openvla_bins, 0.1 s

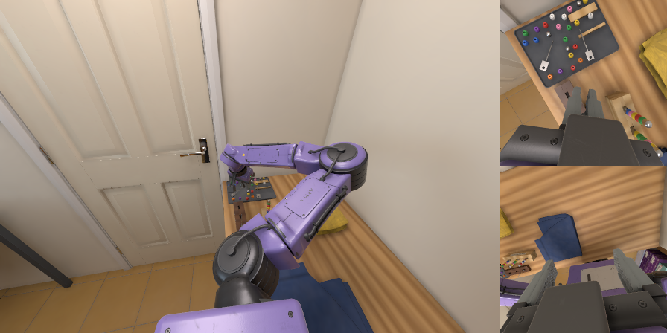R 299 123 66, 0 84 55, 10 54 -83, 94. L -17 83 744, 20 56 80, 88 26 -40, 12. Base. Head 84 33. Camera 635, 0 -84 -55

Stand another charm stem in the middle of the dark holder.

128 128 128 128 128 128 255 132 128 138 118 118 127 33 128 128 128 128 128
